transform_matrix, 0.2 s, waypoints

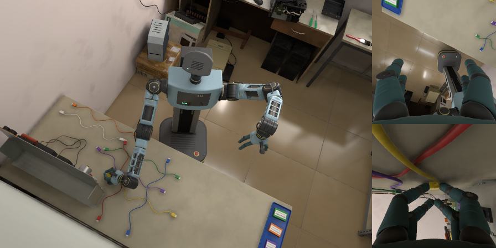R 515 -499 28, -36 -73 -58, 89 -45 0, 17, tips 18 -15 131, 19 17 131, -19 7 132, -19 -7 131. L 455 300 460, 0 0 -100, 0 -100 0, 112, tips 19 66 131, 19 -66 131, -19 -66 131, -19 66 131. Base. Camera 1012 -143 1730, -46 7 -89, -2 100 8
right matrix: 0.260 0.895 -0.363 0.515 0.513 -0.446 -0.733 -0.499 -0.818 0.004 -0.575 0.028; gripper: 0.017; thumb: 0.018 -0.015 0.131; index: 0.019 0.017 0.131; middle: -0.019 0.007 0.132; ring: -0.019 -0.007 0.131
left matrix: 1.000 0.001 -0.002 0.455 0.001 -1.000 -0.001 0.300 -0.002 0.001 -1.000 0.460; gripper: 0.112; thumb: 0.019 0.066 0.131; index: 0.019 -0.066 0.131; middle: -0.019 -0.066 0.131; ring: -0.019 0.066 0.131
base: 0.000 0.000 0.000

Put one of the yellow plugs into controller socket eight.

right matrix: 0.255 0.895 -0.365 0.515 0.517 -0.446 -0.731 -0.498 -0.817 -0.002 -0.576 0.029; gripper: 0.000; thumb: 0.018 0.008 0.119; index: 0.019 -0.018 0.111; middle: -0.019 -0.025 0.109; ring: -0.019 0.024 0.108
left matrix: 1.000 0.001 -0.001 0.455 0.001 -1.000 0.000 0.300 -0.001 0.000 -1.000 0.460
